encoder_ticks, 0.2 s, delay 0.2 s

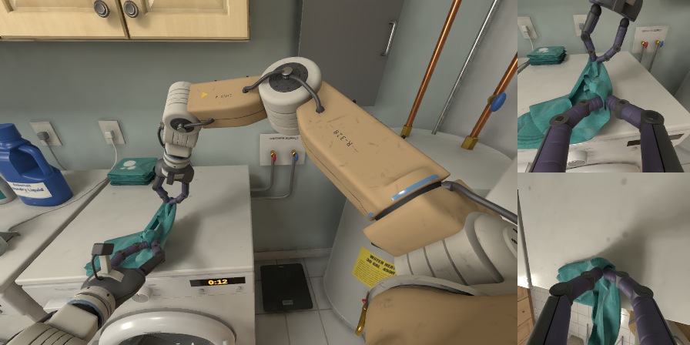R joints 117 17 -126 66 -51 23 -78, 594 -210 125, 35 16 -92, -64 -68 -36, 0, tips 0 -9 147, 0 6 148. L joints 30 -2 -44 103 -17 -49 119, 479 -109 119, 65 -70 -30, -73 -69 1, 0, tips 0 10 144, 0 -7 143. Torso joints 458. Base. Head -45 31. Camera 90 -64 500, 60 -60 -52, -70 -71 0
3383,2240,613,2801,1466,2307,1156,0,0,-9,147,0,6,148,2390,2030,1552,3218,1855,1494,3401,0,0,10,144,0,-7,143,458,0,0,2048,1540,2406

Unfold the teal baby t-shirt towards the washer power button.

3362,2184,595,2694,1388,2384,933,0,0,15,135,0,-25,128,2420,2056,1453,3214,1950,1495,3264,0,0,-5,137,0,14,132,459,0,0,2048,1540,2406
